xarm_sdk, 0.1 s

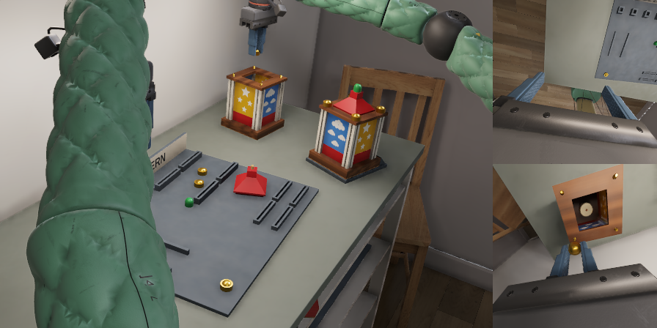R 983 -527 207, 0 0 -100, 13 99 0, 22. L 687 361 340, 0 0 -100, 0 -100 0, 110. Base. Camera 216 852 709, 42 -77 -48, -85 -52 8
right.set_servo_cartesian([982.7, -526.8, 206.7, -179.9, 0.2, 172.5])
right.set_gripper_position(172)
left.set_servo_cartesian([686.8, 361.4, 340.2, -179.9, 0.1, 0.0])
left.set_gripper_position(850)
base.move(0.0, 0.0, 0.0)

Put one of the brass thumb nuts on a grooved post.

right.set_servo_cartesian([983.0, -527.3, 195.6, -179.9, 0.1, 172.5])
right.set_gripper_position(126)
left.set_servo_cartesian([686.9, 361.4, 340.2, -179.9, 0.1, 0.0])
